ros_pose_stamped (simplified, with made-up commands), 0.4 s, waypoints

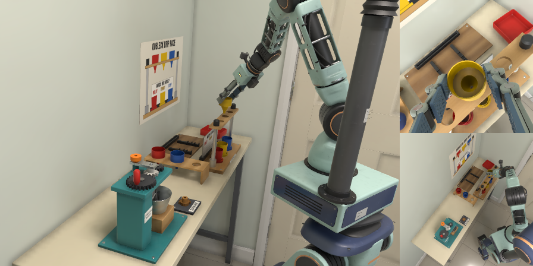R 587 -71 265, 64 7 -77, 10 -100 -1, 53. Camera -479 879 621, 74 -57 -34, -59 -81 7
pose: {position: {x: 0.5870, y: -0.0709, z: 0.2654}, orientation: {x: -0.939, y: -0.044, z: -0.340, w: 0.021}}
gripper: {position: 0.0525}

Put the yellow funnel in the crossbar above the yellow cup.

pose: {position: {x: 0.5862, y: -0.0753, z: 0.2654}, orientation: {x: -0.939, y: -0.041, z: -0.340, w: 0.017}}
gripper: {position: 0.0500}
